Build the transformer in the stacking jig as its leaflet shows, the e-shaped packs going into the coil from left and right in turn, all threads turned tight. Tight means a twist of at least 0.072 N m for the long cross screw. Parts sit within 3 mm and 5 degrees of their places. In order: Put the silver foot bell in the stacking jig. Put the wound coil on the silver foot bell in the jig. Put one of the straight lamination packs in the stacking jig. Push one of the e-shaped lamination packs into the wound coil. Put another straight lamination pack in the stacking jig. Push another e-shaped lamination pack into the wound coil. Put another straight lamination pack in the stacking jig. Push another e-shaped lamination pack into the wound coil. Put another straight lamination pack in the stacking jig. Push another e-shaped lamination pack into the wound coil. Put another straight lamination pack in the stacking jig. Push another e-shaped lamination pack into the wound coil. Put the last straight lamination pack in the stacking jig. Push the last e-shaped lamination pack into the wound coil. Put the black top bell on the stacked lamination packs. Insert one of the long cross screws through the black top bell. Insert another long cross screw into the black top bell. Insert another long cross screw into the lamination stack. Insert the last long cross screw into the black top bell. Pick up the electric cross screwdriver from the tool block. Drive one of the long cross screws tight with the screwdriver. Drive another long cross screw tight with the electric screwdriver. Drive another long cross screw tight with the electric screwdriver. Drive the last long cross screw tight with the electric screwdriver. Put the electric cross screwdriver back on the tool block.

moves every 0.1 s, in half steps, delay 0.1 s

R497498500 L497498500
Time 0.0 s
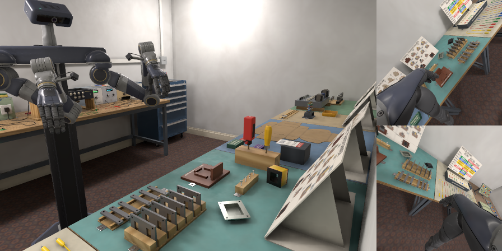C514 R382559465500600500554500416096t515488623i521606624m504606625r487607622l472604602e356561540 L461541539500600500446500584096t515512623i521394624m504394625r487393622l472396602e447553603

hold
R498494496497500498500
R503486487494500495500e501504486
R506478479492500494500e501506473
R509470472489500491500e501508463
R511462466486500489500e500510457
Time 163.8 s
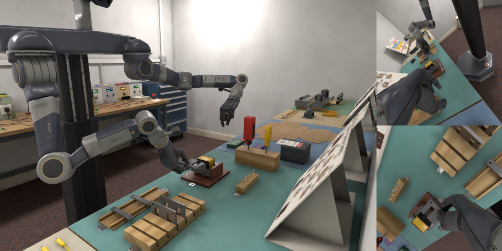C514 R498597470562533571494592462000t521562613i521575627m504571624r491533567l481534562e398581423 L547582554497600497562504579015t515474625i515432626m506457574r490460566l479461560e493530581

R502520504
R499506502
R497500500
R497500500
hold
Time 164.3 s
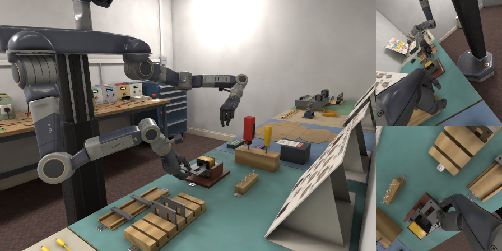C514 R499602472562533571494592462000t521562613i521576627m504571624r491533567l481534562e397581424 L547582554497600497562504579015t515474625i515432626m506457574r490460566l479461560e493530581

hold
R508500506499502502500
R519502512498504503500
R523504513499504502500
R519504512
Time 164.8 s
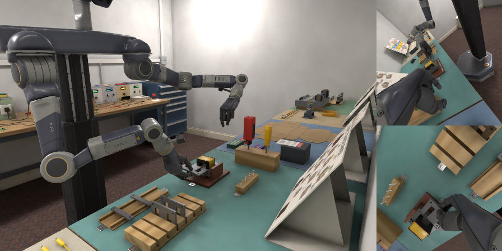C514 R502603473563535570492592461000t521562613i521576627m504571624r491533567l481534562e401580423 L547582554497600497562504579015t515474625i515432626m506457574r490460566l479461560e493530581

R511502511500502500500
R509500512
R511500516
R512500520
R511502519501500498500
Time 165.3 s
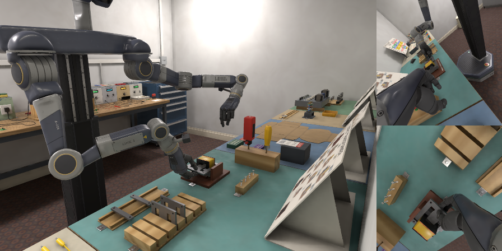C514 R506604477564535568491592461000t521562613i521575627m504571625r491533567l481534562e406578423 L547582554497600497562504579015t515474625i515432626m506457574r490460566l479461560e493530581

R509502515502500497500e512492497
hold
R499498502
hold
hold
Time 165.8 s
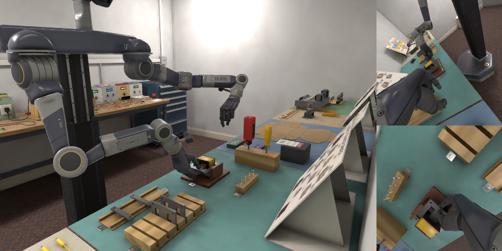C514 R509605480564534569492592462000t521562613i521575627m504572625r491533567l481534562e409577423 L547582554497600497562504579015t515474625i515432626m506457574r490460566l479461560e493530581

R499498502
R500498503
R500498503
hold
hold
Rt498496503i500503500m500508500
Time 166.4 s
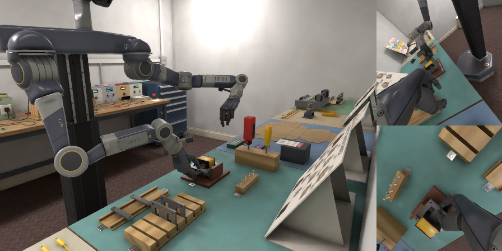C514 R509605480564534569492592462000t521562613i521575627m504572625r491533567l481534562e410577423 L547582554497600497562504579015t515474625i515432626m506457574r490460566l479461560e493530581

Rt497492505i500506500m500509500
Rt496489506i500507500m500509499
Rt498494503i500505500m500510500
Rt501502499i500499500m500503500
Rm500499501
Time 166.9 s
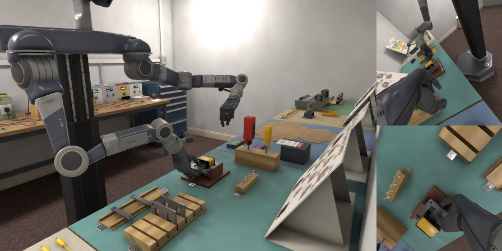C514 R509605481564534569492592462015t518553619i521583627m504582624r491533567l481534562e410577423 L547582554497600497562504579015t515474625i515432626m506457574r490460566l479461560e493530581

Rt501503499i500497499m500497501
Ri500499499m500497501
hold
hold
R493500489501500511500
R487498477504500524500
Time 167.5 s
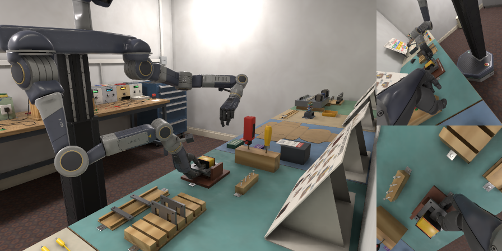C514 R509605481564534569492592462009t519557617i521580626m504580625r491533567l481534562e410577423 L547582554497600497562504579015t515474625i515432626m506457574r490460566l479461560e493530581

R486496472506498528500
R488494473505498526500
R491484483502500517500
R494476495
R502482507
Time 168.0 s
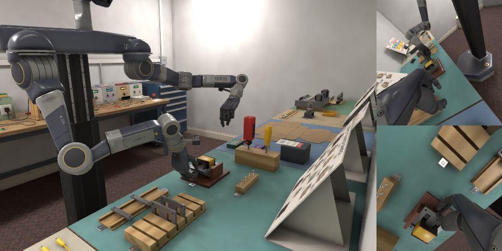C514 R506604474556544570473590465009t519557617i521580626m504580625r491533567l481534562e415573420 L547582554497600497562504579015t515474625i515432626m506457574r490460566l479461560e493530581

R509492515
R514498518
R514498518
R511500516
R507498513
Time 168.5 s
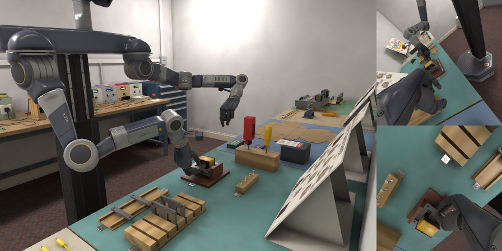C514 R509602478556544570473590465009t519557617i521580626m504580625r491533567l481534562e419571421 L547582554497600497562504579015t515474625i515432626m506457574r490460566l479461560e493530581

R505498509m501500499
R505498506
hold
hold
Rm499500501
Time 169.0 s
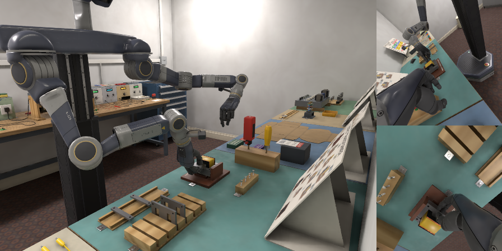C514 R511602480556544570473590465009t519557617i521580626m505581625r491533567l481534562e421570423 L547582554497600497562504579015t515474625i515432626m506457574r490460566l479461560e493530581

hold
R494498498t497481506i494498500m500480490r499507499l498505498 L494498495
R481490482t496469507i494490500m502462456 L480500480
R467476464i496489500m502469451l499504498e477508477 L462502461e474508520
R458444457t499487502i499500500 L439502438e464506527
R452418458500498500500t500495501i500496500m500499490 L426502422e458516525
R447408454495490494500t500498500m500500498 L421504413498500499500e462526516
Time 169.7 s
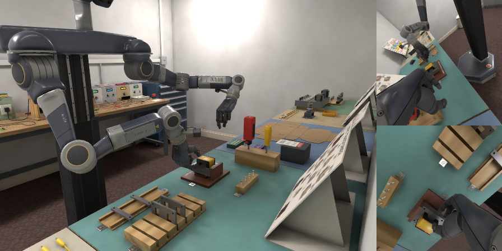C514 R506596474556544570473590465015t515528624i515571626m506544576r490540566l479539560e417572418 L540583546497600497562504579015t515474625i515432626m506457574r490460566l479461560e488531585

R445414450488480483500 L419506412e465532509
R443438446482466474500 L419506412e472530504
R443462443476456466500 L418506411e480528500
R443474443473452464500 L418504411e486528495
R445478444474452462500 L419504412e495526491
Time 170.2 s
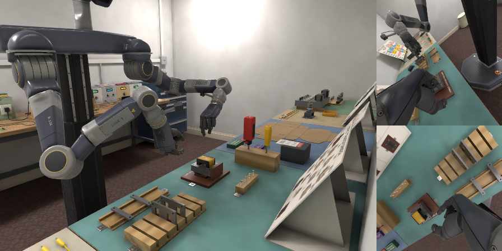C514 R491577460547544577499587451015t515526624i516568626m506544574r490540566l479539559e407573411 L518585522497600497562504579015t515474625i515432626m506457574r490460566l479461560e479539587

R447480444474454462500 L419506412e501526486
R447480444473454464500 L419506412e509528479
R448480447473452464500 L420506410e518526474
R446482448474452462500 L420506410e526526467
R446482445474452462500 L419506412e528534458
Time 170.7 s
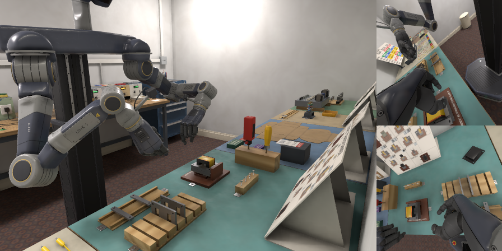C514 R475571444526552582556561443015t515526624i516568626m506544574r490540566l479539559e383579412 L495587495497600497562504579015t515474625i515432626m506457574r490460566l479461560e482547581

R446484445473450464500 L418504413e529540446
R446488448470450467500 L419504412
R447494451469450468500 L419506412
R447500451471448469500 L419506412
R447506451471446472500 L419506412
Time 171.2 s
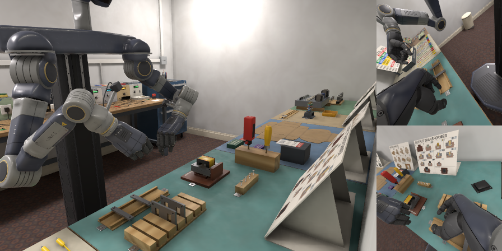C514 R462569431511565575589528463015t515526624i516568626m506544574r490540566l479539559e374580414 L475588473497600497562504579015t515474625i515432626m506457574r490460566l479461560e490555567

R446512453468446475500 L419506412
R446514455467448477500 L421508413
R448516457466448479500 L422510411
R448518457466446479500 L424516415e506518388
R446518458466446479500e465476470 L437542431e493518418
